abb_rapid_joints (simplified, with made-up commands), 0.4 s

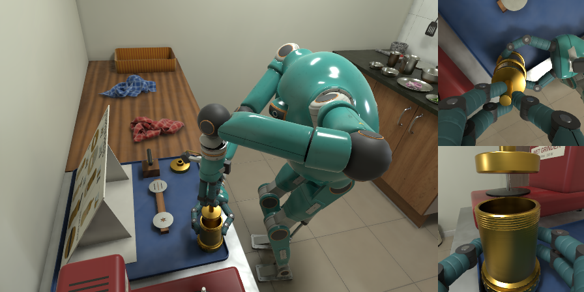R joints 74 -14 -56 49 101 -14 21, 416 426 57, 13 98 -16, 99 -13 1, 57, tips 0 -39 145, 12 35 146, -12 35 146. L joints 88 105 -61 109 -75 91 -87, 416 430 187, -4 3 -100, -42 -91 -1, 0, tips 0 8 145, 12 -13 146, -12 -5 146. Torso joints 419. Camera 463 943 737, -8 -80 -59, -100 5 7
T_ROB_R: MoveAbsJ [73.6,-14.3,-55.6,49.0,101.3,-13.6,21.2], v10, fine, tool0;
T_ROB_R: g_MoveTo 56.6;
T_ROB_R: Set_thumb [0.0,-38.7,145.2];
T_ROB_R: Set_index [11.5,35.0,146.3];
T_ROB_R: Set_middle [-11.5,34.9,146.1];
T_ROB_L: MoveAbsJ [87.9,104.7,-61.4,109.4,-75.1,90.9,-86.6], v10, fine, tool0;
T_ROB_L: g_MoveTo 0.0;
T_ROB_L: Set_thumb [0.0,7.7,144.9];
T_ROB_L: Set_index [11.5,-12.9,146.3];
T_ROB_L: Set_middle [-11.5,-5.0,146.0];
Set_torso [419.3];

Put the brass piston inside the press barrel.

T_ROB_R: MoveAbsJ [73.6,-14.3,-55.6,49.1,101.3,-13.6,21.3], v10, fine, tool0;
T_ROB_R: g_MoveTo 42.1;
T_ROB_R: Set_thumb [0.0,-12.7,138.6];
T_ROB_R: Set_index [11.5,12.4,141.3];
T_ROB_R: Set_middle [-11.5,13.2,141.2];
T_ROB_L: MoveAbsJ [86.4,104.8,-62.0,110.3,-75.9,88.8,-86.3], v40, fine, tool0;
T_ROB_L: Set_thumb [0.0,-1.6,140.5];
T_ROB_L: Set_index [11.5,-1.4,141.5];
T_ROB_L: Set_middle [-11.5,-4.2,146.1];
